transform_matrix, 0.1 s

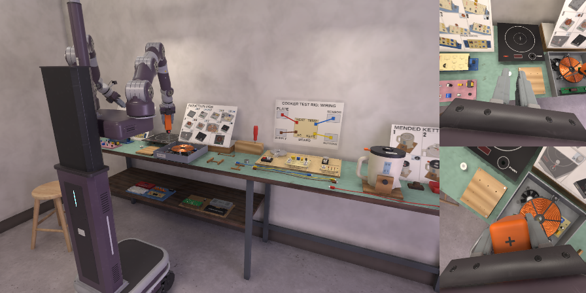R 514 22 232, 26 26 -93, 72 -70 1, 46. L 449 343 331, 70 -15 -70, -20 -98 1, 16. Base. Camera -830 -1042 575, 85 43 -29, 45 -89 -1
right matrix: 0.645 0.719 0.260 0.514 0.671 -0.695 0.257 0.022 0.366 0.009 -0.931 0.232; gripper: 0.046
left matrix: 0.691 -0.196 0.696 0.449 -0.131 -0.981 -0.146 0.343 0.711 0.010 -0.703 0.331; gripper: 0.016
base: 0.000 0.000 0.000

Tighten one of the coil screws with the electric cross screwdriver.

right matrix: 0.639 0.725 0.257 0.516 0.674 -0.689 0.266 0.027 0.370 0.004 -0.929 0.221; gripper: 0.036
left matrix: 0.691 -0.196 0.695 0.449 -0.132 -0.981 -0.145 0.344 0.710 0.009 -0.704 0.331
